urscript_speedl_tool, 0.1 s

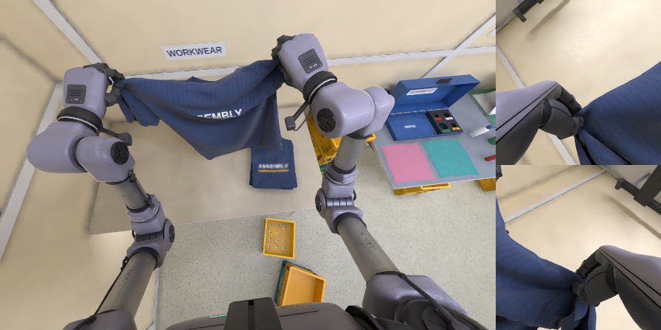R 81 295 393, -15 61 78, -45 -74 50, 0, tips 16 47 121, 22 60 126, 5 61 126, -11 52 123, -29 52 109. L -331 325 348, -8 64 76, -5 76 -65, 0, tips 15 -49 121, 22 -60 126, 5 -58 125, -11 -53 122, -29 -54 109. Base. Camera 1005, 0 93 36, 100 0 0

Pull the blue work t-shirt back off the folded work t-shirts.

speedl(in_tool([0.000, 0.000, 0.000, 0.00, 0.00, 0.00]), a=5) # right
rq_move(255) # right
set_thumb([0.000, 0.000, 0.000]) # right
set_index([0.000, 0.000, 0.000]) # right
set_middle([0.000, 0.000, 0.000]) # right
set_ring([0.000, 0.000, 0.000]) # right
set_little([0.000, 0.000, 0.000]) # right
speedl(in_tool([0.000, 0.000, 0.000, 0.00, 0.00, 0.00]), a=5) # left
rq_move(255) # left
set_thumb([0.000, 0.000, 0.000]) # left
set_index([0.000, 0.000, 0.000]) # left
set_middle([0.000, 0.000, 0.000]) # left
set_ring([0.000, 0.000, 0.000]) # left
set_little([0.000, 0.000, 0.000]) # left
set_base([0.000, 0.000, 0.00])
